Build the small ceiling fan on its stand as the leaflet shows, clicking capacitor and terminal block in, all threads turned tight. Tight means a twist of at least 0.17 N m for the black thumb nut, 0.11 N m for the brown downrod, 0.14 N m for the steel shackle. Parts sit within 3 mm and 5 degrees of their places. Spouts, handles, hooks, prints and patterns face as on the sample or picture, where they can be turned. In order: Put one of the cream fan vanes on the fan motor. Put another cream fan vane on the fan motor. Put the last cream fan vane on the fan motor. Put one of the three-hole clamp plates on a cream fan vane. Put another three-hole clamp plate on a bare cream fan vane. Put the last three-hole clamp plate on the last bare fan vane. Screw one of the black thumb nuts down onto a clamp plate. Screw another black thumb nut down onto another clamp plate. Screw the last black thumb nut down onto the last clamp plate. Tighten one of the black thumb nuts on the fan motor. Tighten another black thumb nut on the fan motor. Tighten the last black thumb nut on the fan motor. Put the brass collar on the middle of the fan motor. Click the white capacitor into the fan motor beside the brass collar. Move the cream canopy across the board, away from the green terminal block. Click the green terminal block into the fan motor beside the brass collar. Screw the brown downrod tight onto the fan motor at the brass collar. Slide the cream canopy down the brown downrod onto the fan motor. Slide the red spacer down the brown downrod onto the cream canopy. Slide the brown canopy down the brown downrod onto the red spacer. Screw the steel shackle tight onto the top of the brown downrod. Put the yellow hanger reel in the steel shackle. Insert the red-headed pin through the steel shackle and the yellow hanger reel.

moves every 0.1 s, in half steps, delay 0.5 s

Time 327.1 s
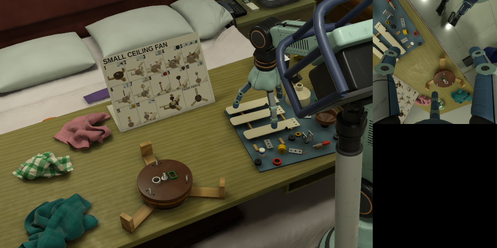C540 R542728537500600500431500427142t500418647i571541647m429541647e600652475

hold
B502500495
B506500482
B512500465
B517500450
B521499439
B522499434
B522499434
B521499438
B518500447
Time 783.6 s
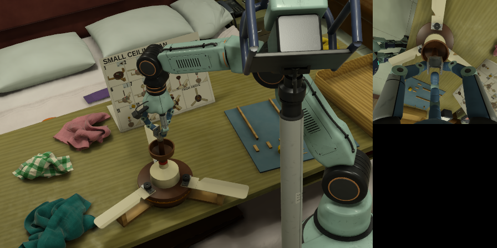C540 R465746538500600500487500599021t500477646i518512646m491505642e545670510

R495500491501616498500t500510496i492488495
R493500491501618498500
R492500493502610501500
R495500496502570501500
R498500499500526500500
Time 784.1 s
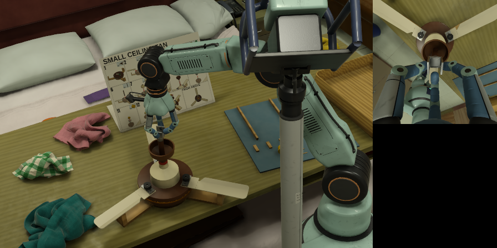C540 R465746536500600499582500557021t500478646i518512646m491505642e545669509

Rt500508497i493489496m499501501
Rt500505498i496492497m496503502
Rt500503499i498495499
Rt500501500i499498500m499500500
Rt500499500i501500500m502499499
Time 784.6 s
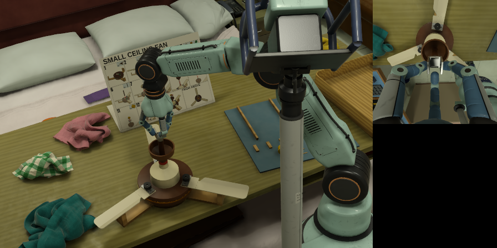C540 R464746535500600500599500485021t500478646i519512646m491505642e544670508

Rt500497500i502501500m500500499
R500502500t500495499i504502499m497501499
Rt500490499i509504499m487507502
Rt500492500i510504500m486508504
Rt500496500i506502500m488507503
Ri501500500m492505502
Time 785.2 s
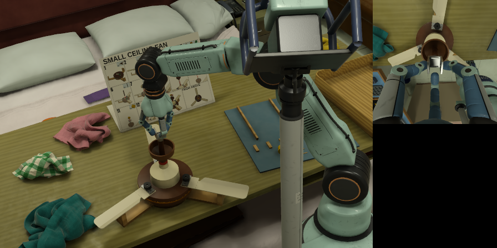C540 R464746535500600500599500485025t500476647i520513647m489506643e544670508

hold
hold
R499500502
R499500504
R499500504
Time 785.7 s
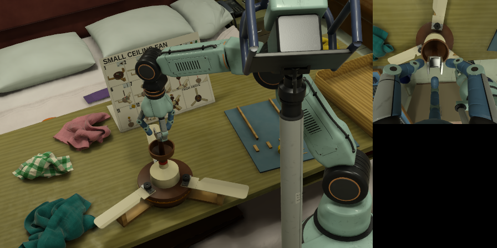C540 R464747535500600500599500485048t500467646i529517646m474514646e544670508

R499500504
R499500504
R498500506
R497500507
R497500507500498500500
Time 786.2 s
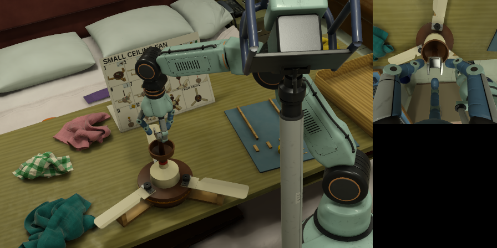C540 R463747535500600500599500485049t500467646i528516646m472516646e544670509

R499500504500486500500
R499500502500472500500
R500500500500450500500
R500500500500428500500
R500500500500406500500
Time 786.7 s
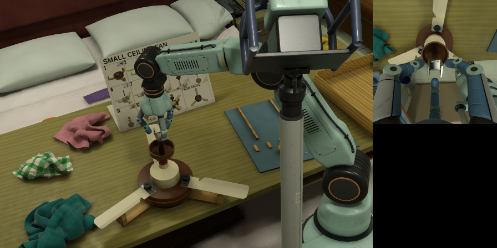C540 R463747537500600500599500486049t500467646i528516646m472516646e543671509

R500500500500390500500
R500500500500384500500
R500500500500384500500
R500500500500384500500
R500500500498382499500
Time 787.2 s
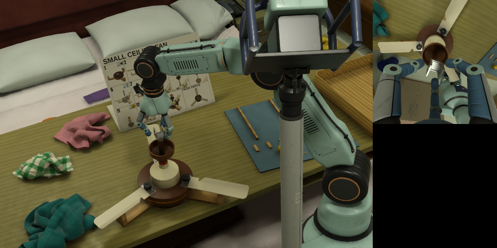C540 R463747537500600500592500540049t500467646i528516646m472516646e543671509

R500500500498384499500
R500500500500384500500
R500500500500384500500
R500500500498384499500
R500500500498384499500
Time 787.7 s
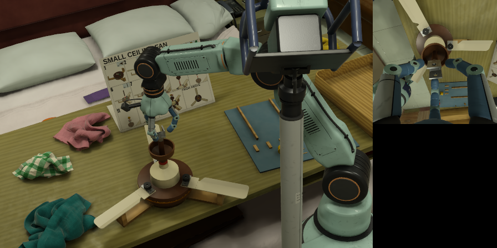C540 R463747537500600500507500600049t500467646i528516646m472516646e543671509

R500500500500384500500
R500500500500384500500
R500500500498382499500
R500500500498382499500
R500500500500382500500
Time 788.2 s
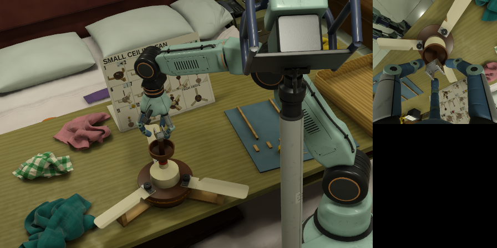C540 R463747537500600500415500552049t500467646i528516646m472516646e543671509

R500500500500382500500
R500500500500386500500
R500500500500384500500
R500500500500384500500
R500500500500388500500
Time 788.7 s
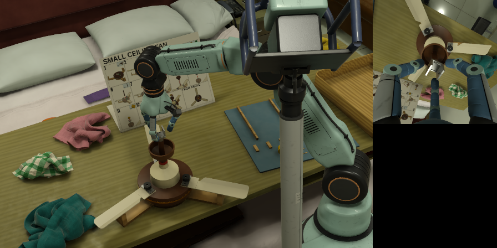C540 R463747537500600500415500447049t500467646i528516646m472516646e543671509

R500500500500402500500
R500500500500436500500
R500500500500470500500
R500500500500488500500
R500500500500496500500
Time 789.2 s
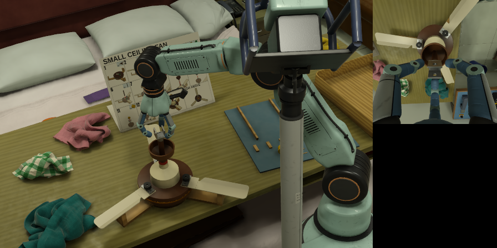C540 R463747537500600500505500400049t500467646i528516646m472516646e543671509

R500500500500498500500
hold
hold
R498500506t500511500i490494500m509495500
R496500511500502500500
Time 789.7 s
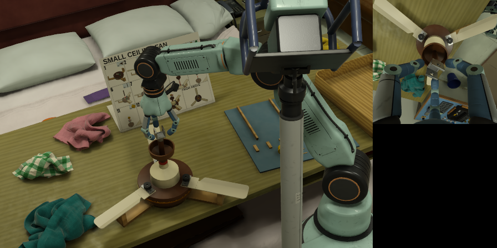C540 R463747537500600500536500407049t500467646i528516646m472516646e543671509

R496500511t500508500i493496500m506496500
R496500509t500501499i496498498m504498498
Rt500503498i492496496m507496496
Rt500505497i490494494m510494495
R499500502i490494495
R499500502500508500500
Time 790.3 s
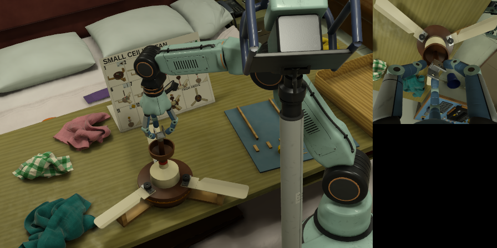C540 R462747538500600500536500407034t500477646i522513647m478513647e542672510

R504500501500550500500t500502500i490496497m509496497
R508498501500592500500
R510498502500612500500
R509500499500616500500t500502500i489497497m510496497
R510500497502618501500i489497496
